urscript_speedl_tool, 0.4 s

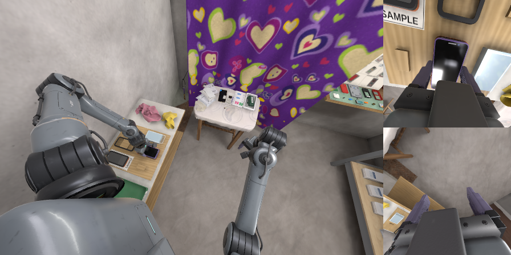R 285 625 181, 0 100 0, 61 0 -79, 94. L -319 868 284, -4 100 1, 30 0 95, 70. Base. Camera 911, 0 88 47, 100 0 0

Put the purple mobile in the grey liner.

speedl(in_tool([0.000, 0.000, 0.000, 0.00, 0.00, 0.00]), a=5) # right
rq_move(0) # right
speedl(in_tool([-0.001, 0.000, 0.018, 0.00, 0.00, 0.02]), a=5) # left
rq_move(74) # left
set_base([0.000, 0.000, 0.000])
